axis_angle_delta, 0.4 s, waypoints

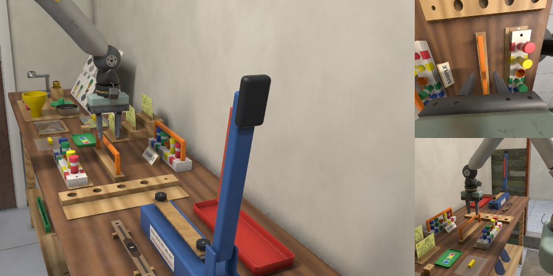R 514 -46 115, -1 0 -100, -100 0 1, 41. Base. Camera 191 -1245 537, 45 83 -33, 88 -47 5

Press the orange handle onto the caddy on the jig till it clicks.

position: 0.0 0.5 -0.2; rotation: 0.24 -0.97 0.00 0.2
base: 0.0 0.0 0.0
